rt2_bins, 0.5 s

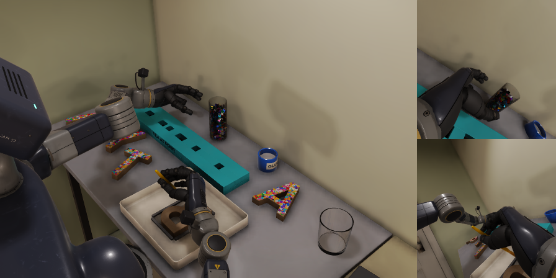R 414 99 160, -20 97 -11, 85 23 48, 4, tips 14 35 125, 22 53 126, 4 54 125, -13 53 123, -28 50 109. L 734 361 117, 49 -79 -37, -85 -52 0, 84, tips 15 2 124, 24 -96 126, 6 -96 125, -10 -40 66, -21 -39 59. Base. Camera -89 -632 926, 53 60 -59, 73 -68 -2

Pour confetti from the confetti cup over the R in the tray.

0 108 152 128 128 128 66 255 129 128 128 128 129 128 128 128 128 128 127 127 128 128 128 128 128 128 128 128 128 33 128 128 128 128 128 128 128 128 128 128 128 128 128 128 128 128 128 128
